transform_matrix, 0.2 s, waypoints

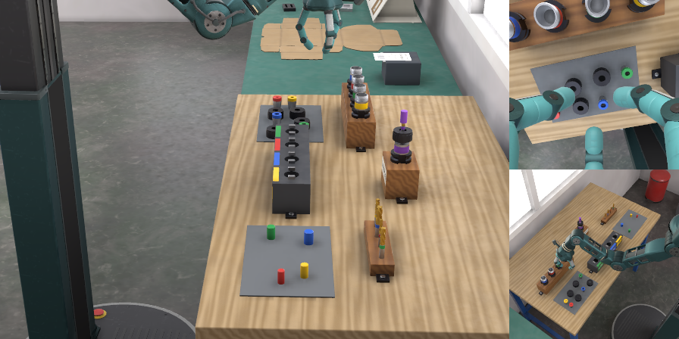R 559 224 226, 0 -1 -100, -64 -77 0, 43, tips 0 -30 152, 26 15 152, -26 15 152. Base. Camera 572 -1853 849, -8 90 -42, 100 9 -1
matrix: 0.766 -0.643 0.004 0.559 -0.642 -0.766 -0.007 0.224 0.007 0.002 -1.000 0.226; gripper: 0.043; thumb: 0.000 -0.030 0.152; index: 0.026 0.015 0.152; middle: -0.026 0.015 0.152
base: 0.000 0.000 0.000

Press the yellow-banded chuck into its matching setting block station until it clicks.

matrix: 0.743 -0.669 0.001 0.584 -0.669 -0.743 -0.011 0.200 0.008 0.008 -1.000 0.209; gripper: 0.044
